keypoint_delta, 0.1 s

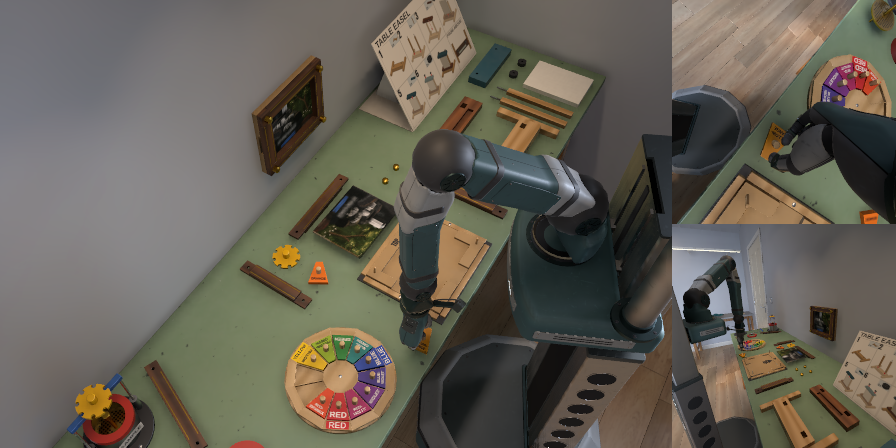R 158 1368 712, 36 80 48, -48 60 -64, 2, tips 17 35 124, 18 60 108, 6 44 74. Base. Camera 1424, -3 80 60, 100 3 0

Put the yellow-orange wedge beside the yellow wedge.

R500503500502497503498503497t500499500i500500500m500500500
